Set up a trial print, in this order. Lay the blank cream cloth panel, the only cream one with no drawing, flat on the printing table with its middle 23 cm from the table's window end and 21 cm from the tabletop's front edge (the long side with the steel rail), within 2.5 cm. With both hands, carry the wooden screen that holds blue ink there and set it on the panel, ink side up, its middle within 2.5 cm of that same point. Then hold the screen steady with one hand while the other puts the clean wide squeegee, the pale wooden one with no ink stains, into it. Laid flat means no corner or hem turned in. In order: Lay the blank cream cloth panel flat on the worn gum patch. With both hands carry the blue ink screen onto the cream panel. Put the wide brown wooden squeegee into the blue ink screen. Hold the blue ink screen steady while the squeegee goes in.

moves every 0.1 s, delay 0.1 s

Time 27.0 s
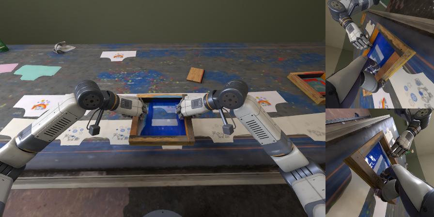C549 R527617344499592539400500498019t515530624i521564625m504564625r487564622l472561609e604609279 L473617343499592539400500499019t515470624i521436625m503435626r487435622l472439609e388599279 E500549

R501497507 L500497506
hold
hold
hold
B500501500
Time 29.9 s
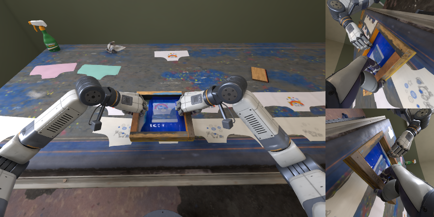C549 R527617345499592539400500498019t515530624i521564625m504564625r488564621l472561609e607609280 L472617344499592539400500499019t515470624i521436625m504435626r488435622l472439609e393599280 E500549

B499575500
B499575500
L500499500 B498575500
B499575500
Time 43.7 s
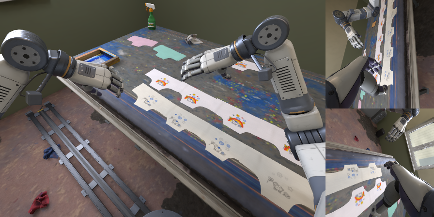C549 R540581355499592539400500498096t515464606i521630607m504630609r487631604l469625584e602590298 L453583339499592539400500498050t515486624i521421625m504421626r487420622l473418610e375581282 E500549

B462455523
B463458522
B464461522
B465463521
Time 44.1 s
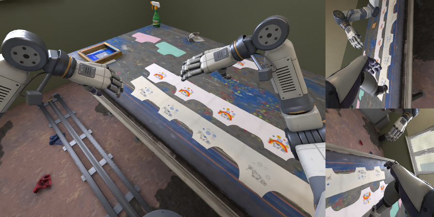C549 R540581355499592539400500498096t515464606i521630607m504630609r487631604l469625584e603590298 L453583339499592539400500498050t515486624i521421625m504421626r487420622l473418610e375581282 E500549

B467465520
B468468518
B470472517
B472474516
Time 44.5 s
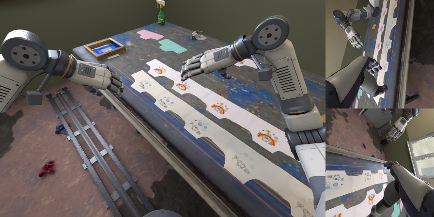C548 R540581355499592539400500498096t515464606i521630607m504630609r487631604l469625584e603590298 L453583339499592539400500498050t515486624i521421625m504421626r487420622l473418610e376581281 E500549

B473475515
B475477514
B478480513
B480483511
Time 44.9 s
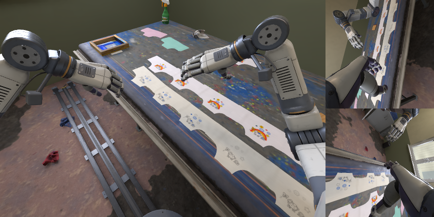C548 R540581355499592539400500498096t515464606i521630607m504630609r487631604l469625584e604590297 L453583339499592539400500498050t515486624i521421625m504421626r487420622l473418610e377581279 E500549

B482486510
B484487509
B487489507
B489491506
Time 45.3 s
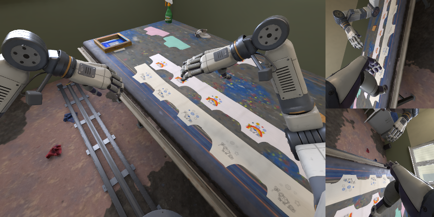C548 R540581355499592539400500498096t515464606i521630607m504630609r487631604l469625584e604590297 L453583339499592539400500498050t515486624i521421625m504421626r487420622l473418610e377581279 E500549

B492494505
B494496503
hold
hold
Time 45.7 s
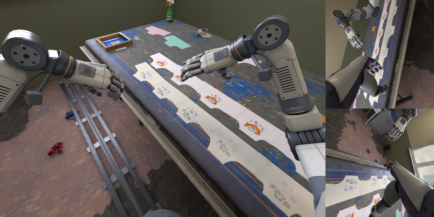C549 R540581355500592539400500498096t515464606i521630607m504630609r487631604l469625584e605590297 L453583339499592539400500498050t515486624i521421625m504421626r487420622l473418610e377581279 E500549

hold
hold
hold
hold
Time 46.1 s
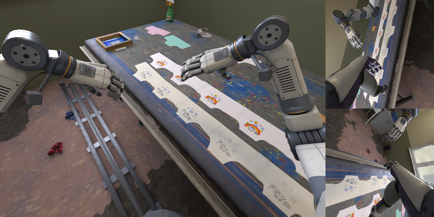C549 R540581355499592539400500498096t515464606i521630607m504630609r487631604l469625584e604590296 L453583339499592539400500498050t515486624i521421625m504421626r487420622l473418610e377581279 E500549

hold
hold
hold
R500504500e500504500 L500504500e500504500
R500511500e500511500 L500511500e500511500
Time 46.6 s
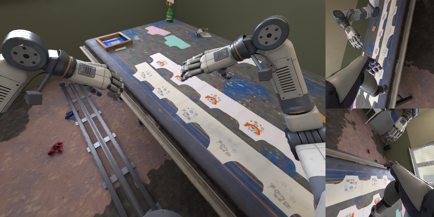C549 R540581355499592539400500498096t515464606i521630607m504630609r487631604l469625584e604590296 L453583339499592539400500498050t515486624i521421625m504421626r487420622l473418610e377581279 E500549

R500519500e500519500 L500519500e500519500
R500525500e500524499 L500525500e500523499
R500528500e501526498 L500528500e499525497
R500527500e501525498 L500527500e499524498
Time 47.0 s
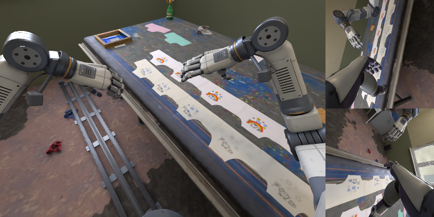C549 R540582355499592539400500498096t515464606i521630607m504630609r487631604l469625584e605589296 L453585339499592539400500498050t515486624i521421625m504421626r487420622l473418610e377580278 E500549

R500524500e500523499 L500524500e500523499
R500521500e500521500 L500521500e500521500
R500521500e500521500 L500521500e500521500
R500520500e500521501 L500520500e500521501
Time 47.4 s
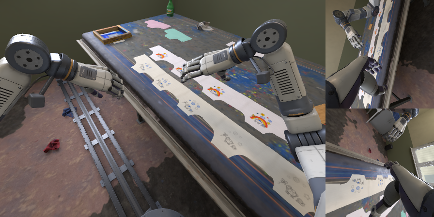C549 R540582355499592539400500498096t515464606i521630607m504630609r487631604l469625584e605591296 L453585339499592539400500498050t515486624i521421625m504421626r487420622l473418610e377582278 E500549

R500518500e499520502 L500517500e501521502
R500512500e499515503 L500512500e501516503
hold
hold
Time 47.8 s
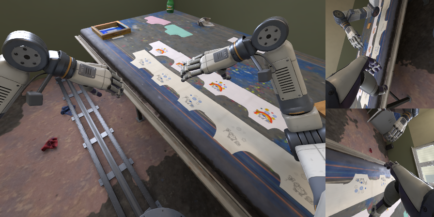C549 R540581355499592539400500498096t515464606i521630607m504630609r487631604l469625584e604590296 L453583339499592539400500498050t515486624i521421625m504421626r487420622l473418610e377581279 E500549

hold
hold
hold
R507501500500502500500t500503504i500496504m500496503r500496504l501497503
R516502499499504501500t500503503i500498501m500498501r500493506l501496505
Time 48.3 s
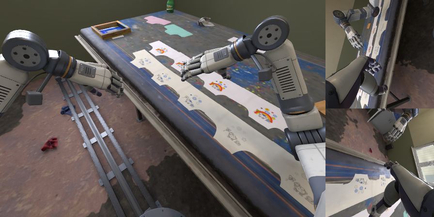C549 R541581355500592539400500499096t515464606i521629608m504630609r487630605l470624585e605590296 L453583339499592539400500498050t515486624i521421625m504421626r487420622l473418610e377581279 E500549

R532503499498507502500t500503503i500496503m500495504r500495504l501496505
R546504498497510503500t501509507i500489508m500489508r500490508l501490509
R556505498496513503500t500510508m500488509r500488508l501495505
R561506498496514503500t500509507i500489508m500488508r500489508l501495504
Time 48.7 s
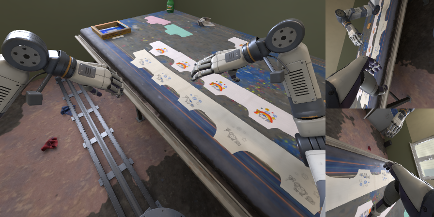C549 R557582354501593536401497512096t515473614i521619615m504619617r488619614l471614595e614590287 L453583339499592539400500498050t515486624i521421625m504421626r487420622l473418610e377581279 E500549

R563506498496515503500t500507504i500497503m500496503r500494504l500496503
R564506498496515503500t500505503i500497503m500496503
R563506498496515503500t500504502i500497502
R563506498496515502500t500501501i500494503m500496502r500499500
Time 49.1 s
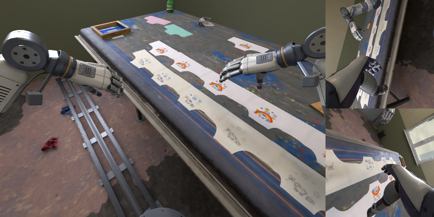C549 R580584354503595531405494530096t515480619i521615619m504614621r488613618l471611597e625589274 L453583339499592539400500498050t515486624i521421625m504421626r487420622l473418610e377581279 E500549

R563506497497515502500t500495497i500498501m500499500e516495474
R563505497497515502500t500499499i500499500m500499500
R564506498497516502500t500502501m500501500
R563506498496516501500
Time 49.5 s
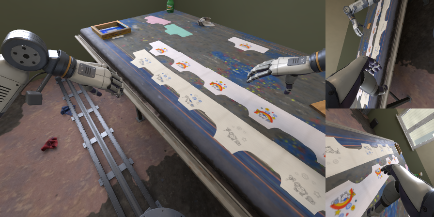C549 R609587352506597524415492552096t515480618i521611621m504612622r488612618l471610598e631586264 L453583339500592539400500498050t515486624i521421625m504421626r487420622l473418610e377581279 E500549

R563506498496515500500
R562505498497515500500
R563506498497515500500
R563506497497515500500
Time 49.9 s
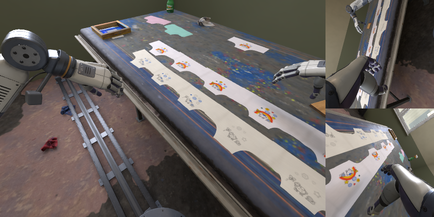C549 R635589351509598518428494570096t515482620i521611620m504612622r488612618l471610598e634581259 L453583339499592539400500498050t515486624i521421625m504421626r487420622l473418610e377581279 E500549

R563505498498516500500
R562506498498516500500
R563506498498516500500
R562507498498515499500t500501500i500502500l500499501
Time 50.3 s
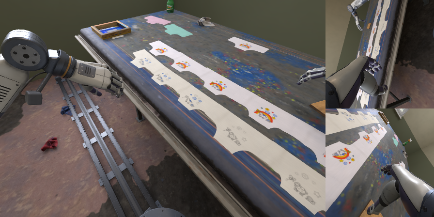C549 R657591350511599513443495582096t515482620i521611620m504612622r488612618l471610598e635576261 L453583339499592539400500498050t515486624i521421625m504421626r487420622l473418610e377581279 E500549

R556511499498515499500i500500501
R550515499499514499500i500501500r500499501
R539520499500512499500t500505502i500498501m500498501
R529523500501510499500t500500501m500499501
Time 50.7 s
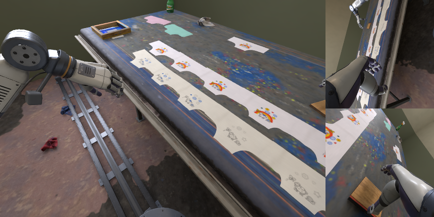C549 R679596349513599508461497592096t515483620i521612621m504612622r488612619l471609599e634572267 L453583339499592539400500498050t515486624i521421625m504421626r487420622l473418610e377581279 E500549

R518519500501508500500m500499500
R511512501501505500500
R505505501
hold
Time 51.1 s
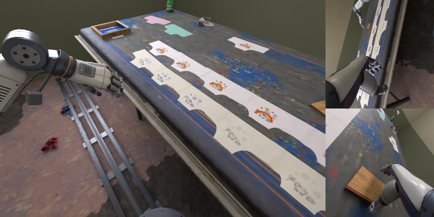C549 R686603349513599508470496595096t515483621i521611621m504611623r488612619l471609599e634572268 L453583339499592539400500498050t515486624i521421625m504421626r487420622l473418610e377581279 E500549

hold
hold
R501504500t500501500i500499501m500499501r500499500l500499501
R503508500t500502500i500498501r500499501l500498501
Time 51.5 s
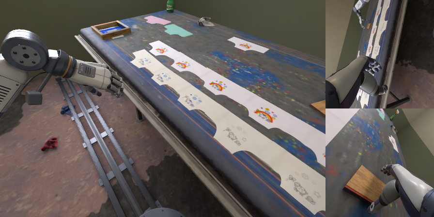C549 R687603349514599508470496595096t515483621i521611622m504611623r488611619l471609599e634572268 L453583339499592539400500498050t515486624i521421625m504421626r487420622l473418610e377581279 E500549

R504514500r500499501
R504517500i500498501r500499501l500498501
R502518500499501499500t500504501i500497501m500499500
R501516500t500499500i500499500m501500500
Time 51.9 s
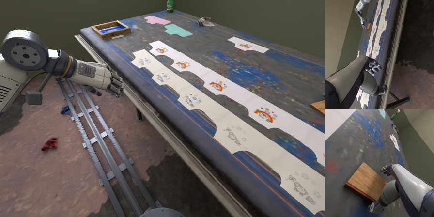C549 R688611349514599507470497595096t515487622i521607623m504610623r488610620l471607600e633573269 L453583339499592539400500498050t515486624i521421625m504421626r487420622l473418610e377581279 E500549

R500512500500500500500t500502501i500498501m500498501
R500507500t500505502i500497501m500498501
R500504500t500499500i500501499m500499500
Ri500502499
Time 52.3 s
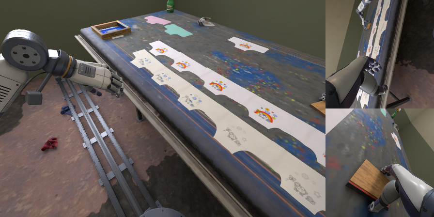C549 R688613349514599508470497595096t515487622i521605624m504608624r488610620l471607600e633574269 L453583339499592539400500498050t515486624i521421625m504421626r487420622l473418610e377581279 E500549

Rt500509502i500492501m500489501r500487501l501492505
Ri500491502
Rm500491501r500489501
Rt500509502i500498501m500501500r500494500l500494503
